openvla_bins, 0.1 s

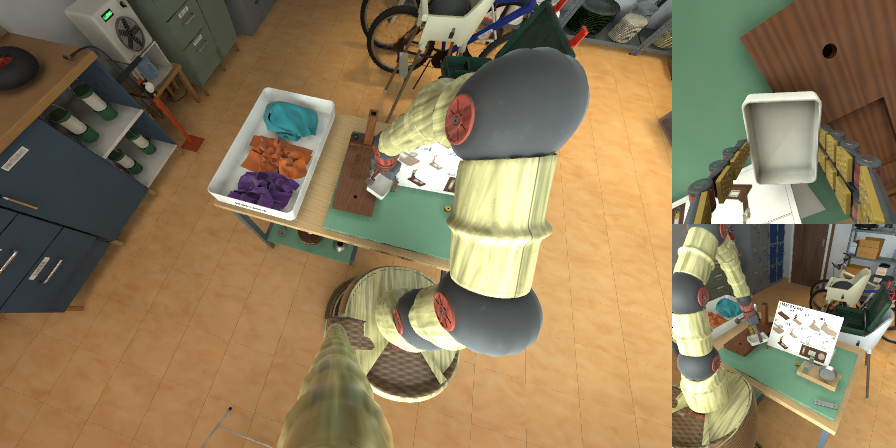R 188 -169 893, 15 19 97, -76 -61 24, 79. Base. Camera 1678, 0 -36 -93

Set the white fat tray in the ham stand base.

116 115 134 129 122 111 146 128 128 128
